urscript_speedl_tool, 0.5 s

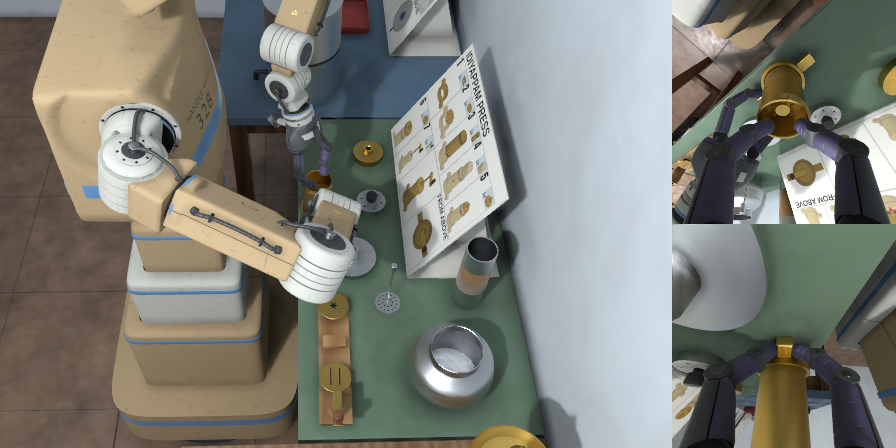R 0 1203 882, -5 85 52, -99 0 -10, 14, tips 0 -15 146, 0 16 146. L -6 1099 935, 24 96 -17, 57 0 82, 21, tips 0 19 146, 0 -18 146. Base. Camera 1219, 2 80 59, 100 -3 0

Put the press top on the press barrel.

speedl(in_tool([0.000, 0.000, 0.000, 0.00, 0.00, 0.00]), a=5) # right
rq_move(254) # right
set_thumb([0.000, 0.000, 0.000]) # right
set_index([0.000, 0.000, 0.000]) # right
speedl(in_tool([-0.014, 0.022, -0.045, -0.01, 0.04, -0.11]), a=5) # left
rq_move(111) # left
set_thumb([0.000, 0.057, 0.000]) # left
set_index([0.000, -0.058, 0.000]) # left
set_base([0.000, 0.000, 0.000])
